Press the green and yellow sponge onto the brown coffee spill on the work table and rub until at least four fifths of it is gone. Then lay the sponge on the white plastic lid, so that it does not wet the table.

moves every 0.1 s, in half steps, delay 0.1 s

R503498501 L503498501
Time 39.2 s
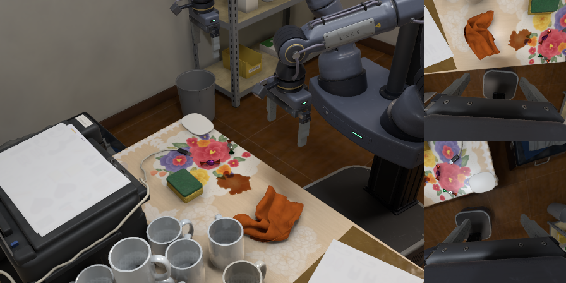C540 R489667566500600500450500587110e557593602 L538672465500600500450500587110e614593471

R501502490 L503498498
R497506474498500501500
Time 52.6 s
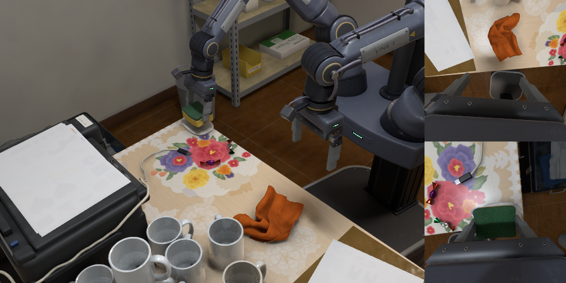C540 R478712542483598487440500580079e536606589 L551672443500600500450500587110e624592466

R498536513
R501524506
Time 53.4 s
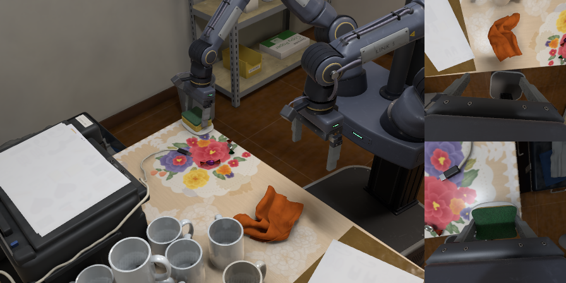C540 R477719544483598488440500580079e532610589 L551672443500600500450500587110e624592466

hold
hold
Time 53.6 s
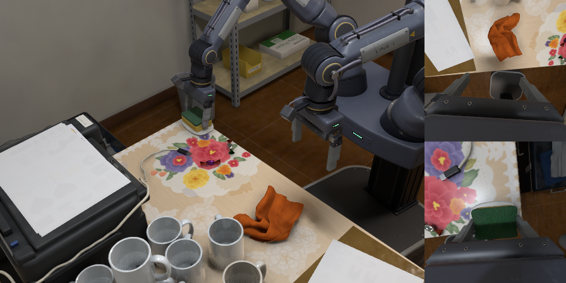C540 R477719544483598488440500580091e532610589 L551672443500600500450500587110e624592466

hold
hold
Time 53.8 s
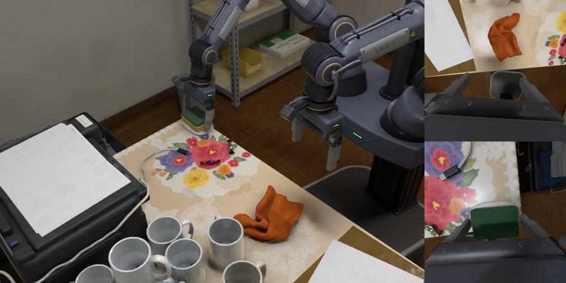C540 R477719544483598488440500580110e532610590 L551672443500600500450500587110e624592466

R502496499
R503486501
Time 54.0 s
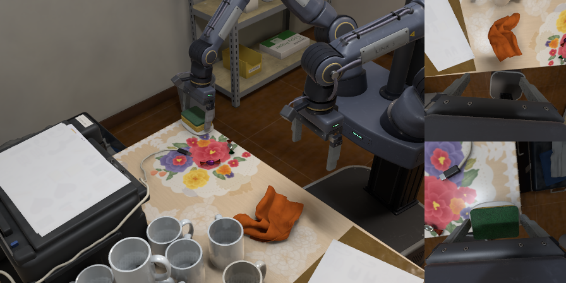C540 R477719544483598488440500580110e532610590 L551672443500600500450500587110e624592466

R504470503
R506452503
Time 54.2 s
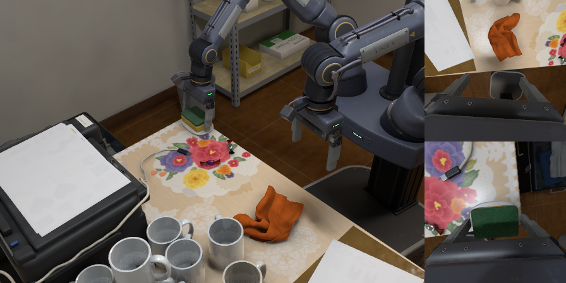C540 R477717544483598488440500580110e533609590 L551672443500600500450500587110e624592466

R506438503
R507432505
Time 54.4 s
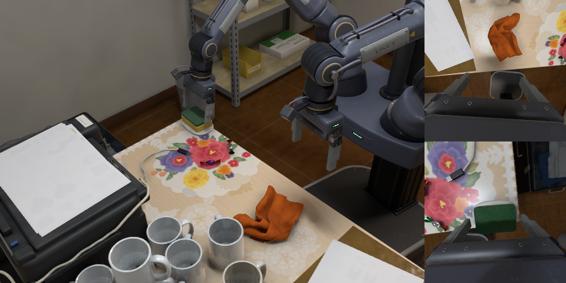C540 R478711545483598488440500580110e535607591 L551671443500600500450500587110e624592466

R507432505
R506440503
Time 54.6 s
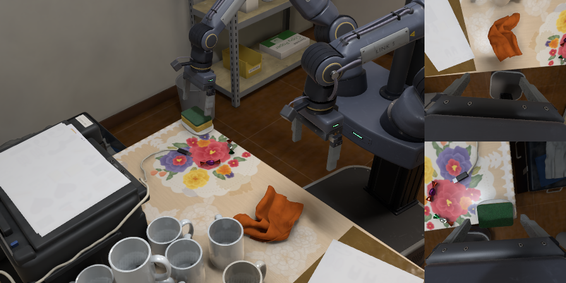C540 R478704545483598488440500580110e539604593 L551672443500600500450500587110e624592466

R505450504
R504464503
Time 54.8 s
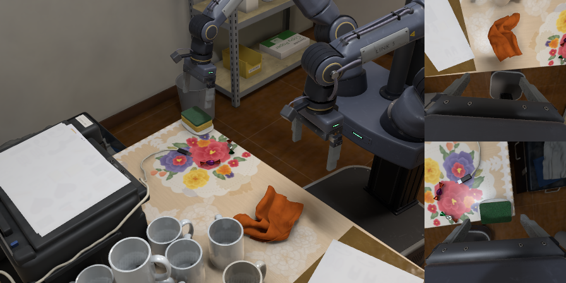C540 R479698545483598488440500580110e542602594 L551671443500600500450500587110e624592466

R504474503
hold
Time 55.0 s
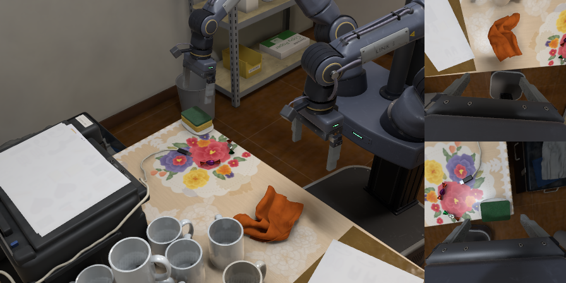C540 R479695546483598488440500580110e543600595 L551672443500600500450500587110e624592466

hold
hold
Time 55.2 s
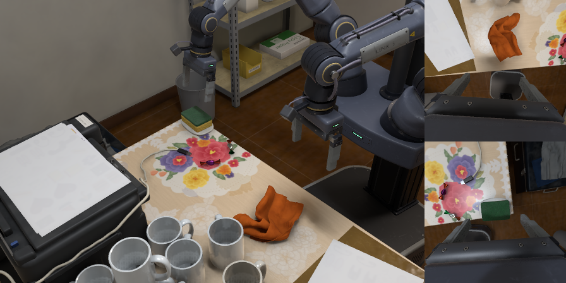C540 R479694546483598488440500580110e544600595 L551672443500600500450500587110e624592466

hold
hold
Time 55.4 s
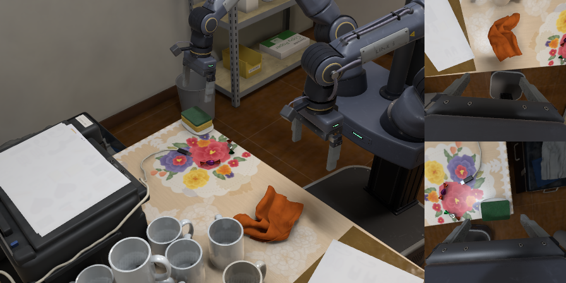C540 R479694546483598488440500580110e544600595 L551672443500600500450500587110e624592466

hold
hold
